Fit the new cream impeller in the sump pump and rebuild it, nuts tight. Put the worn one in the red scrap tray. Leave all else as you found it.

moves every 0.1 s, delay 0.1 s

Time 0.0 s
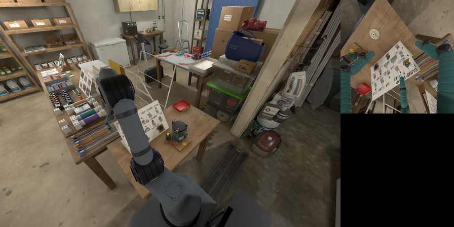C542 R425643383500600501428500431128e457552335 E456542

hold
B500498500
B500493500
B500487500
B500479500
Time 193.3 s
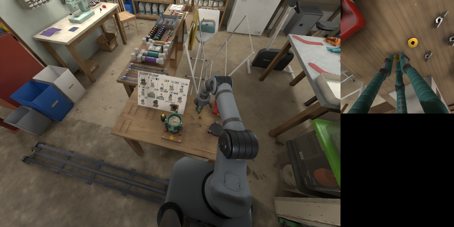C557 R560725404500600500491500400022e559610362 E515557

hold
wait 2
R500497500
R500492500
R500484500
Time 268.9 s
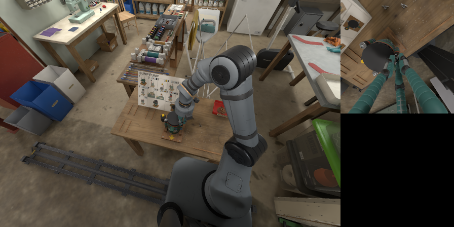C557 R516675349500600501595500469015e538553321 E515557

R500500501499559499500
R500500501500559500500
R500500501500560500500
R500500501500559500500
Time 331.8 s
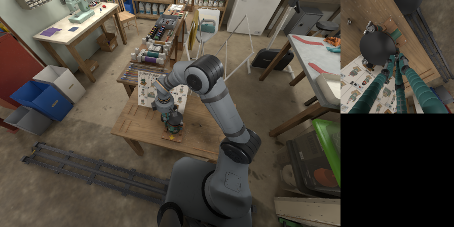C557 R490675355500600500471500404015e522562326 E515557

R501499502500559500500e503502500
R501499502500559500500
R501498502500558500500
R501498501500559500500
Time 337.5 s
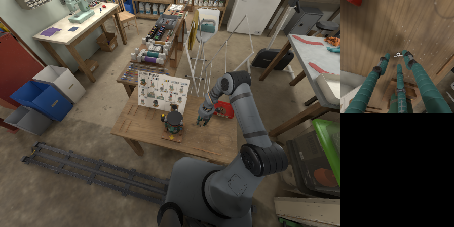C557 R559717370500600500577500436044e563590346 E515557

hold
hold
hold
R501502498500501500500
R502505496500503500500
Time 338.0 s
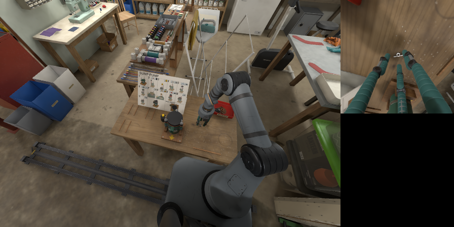C557 R558718370500600500577500436044e563590346 E515557

R503512496
R502517497500502500500
R501516498
R500512500500500500460
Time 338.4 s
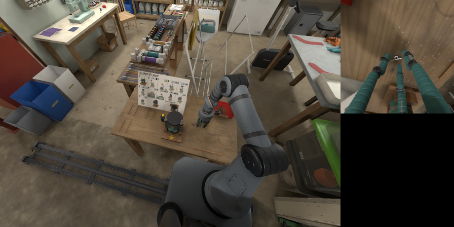C557 R559723369500600500574500433044e563594347 E515557

R500506500500500500460
R500501500500500500460
R500500499500500500460
hold
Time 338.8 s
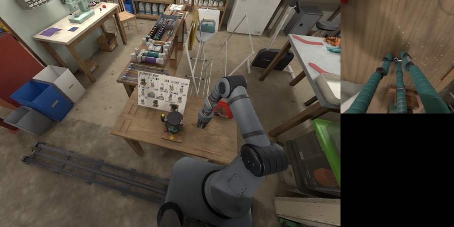C557 R559725369500600500574500433029e563597347 E515557

hold
hold
hold
hold
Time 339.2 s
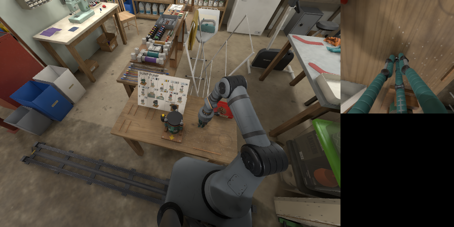C557 R559725369500600500574500433016e563597347 E515557

hold
hold
hold
hold
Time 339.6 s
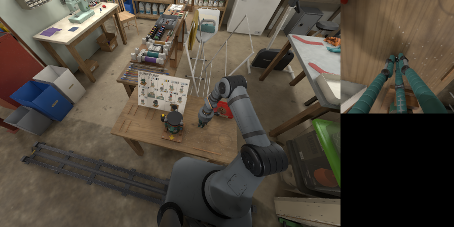C557 R559725369500600500574500433015e563597347 E515557

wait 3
R500496500
R500491500
R499483500
R498475499500499500500
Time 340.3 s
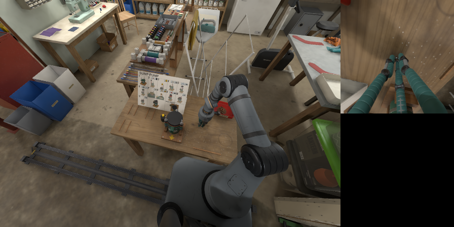C557 R559723369500600500574500433015e563595347 E515557

R496465499499497500500
R492457499499495500500
R485451497499492500500
R479446496500489500500e491461476
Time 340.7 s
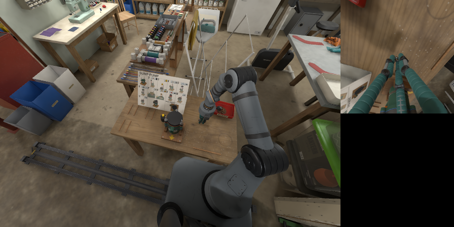C557 R557706368500600501578500437014e563582342 E515557

R475442496499487500500
R475442496499487500500
R472445498499486500500
R468448499499486500500
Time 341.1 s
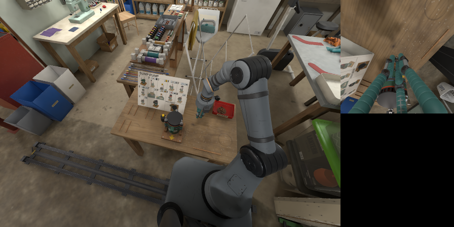C557 R546682367500600501588501453014e559565332 E515557

R462459503499486500500
R455470508499486500500
R448482514499486500500
R444492517499487500500
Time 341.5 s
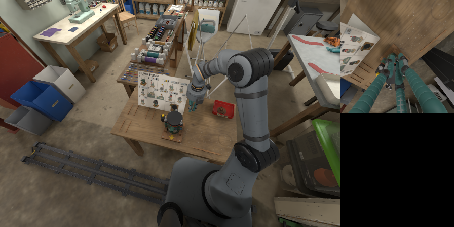C557 R529666369500600500596500472014e552557326 E515557

R451502515500489500500
R463508511501492500500
R479513507501495501500
R491516503
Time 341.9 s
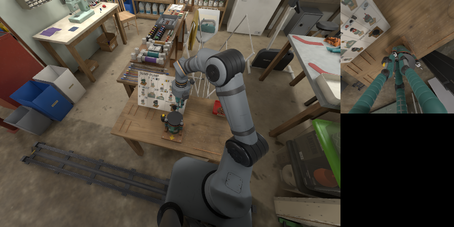C557 R511667374501600499599499486015e538561331 E515557

R497516502
R499514500
R500510499
R500506500
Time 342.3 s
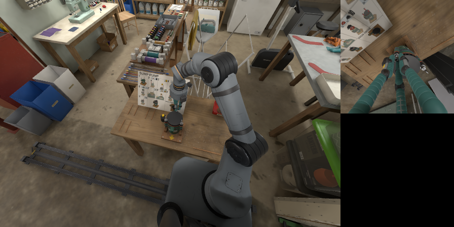C557 R509673375500600500599500487015e535565334 E515557

R500503500
hold
hold
hold
R501502500
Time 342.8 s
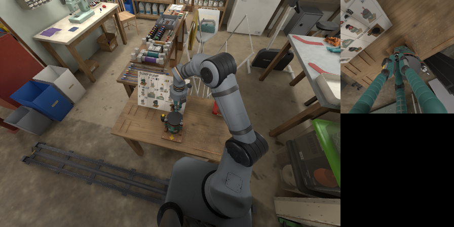C557 R509675375500600500599500487015e535566335 E515557

R501504500500504500500
R500503500500524499500
R500502499500546499500
R499502499500557499500e500502498
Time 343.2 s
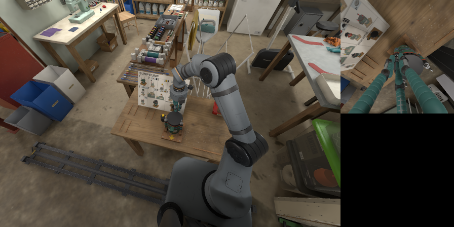C557 R509675375499600500593500464015e535566335 E515557

R499501499500560499500
R499501500500560499500
R499501500500560499500
R499501501500560499500
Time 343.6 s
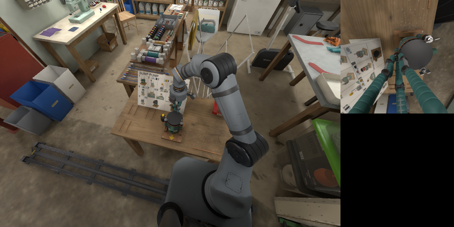C557 R509675374499600500532501405015e535566335 E515557

R499501501500560499500
R499501501499560499500
R499501502499560499500e499504502
R499501502499560499500
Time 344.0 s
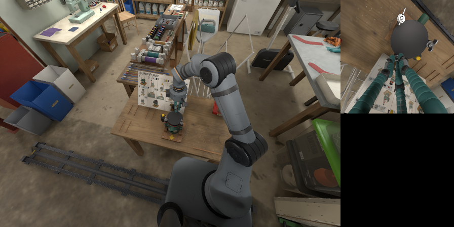C557 R509675374499600500446500416015e535565335 E515557

R500501502500559499500
R500501502500559499500
R500500502499560499500
R501500502499560500500
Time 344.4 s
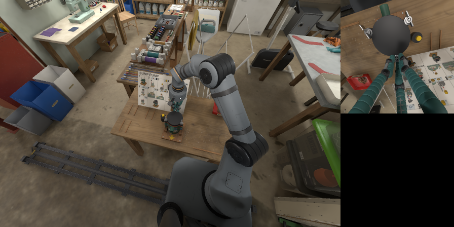C557 R508675375500600501401500487015e534566335 E515557

R501500502500559500500
R502500502500560500500
R502500502500560500500e503503500
R502500501500560500500
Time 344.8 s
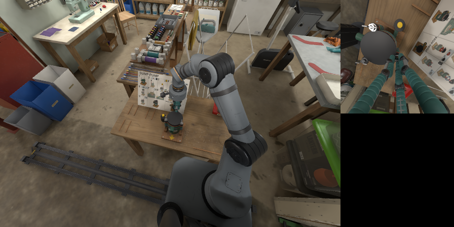C557 R508675375500600500427500569015e534566335 E515557

R502500501500560500500
R502500501500560500500
R502500500500560499500
R502499500500559499500
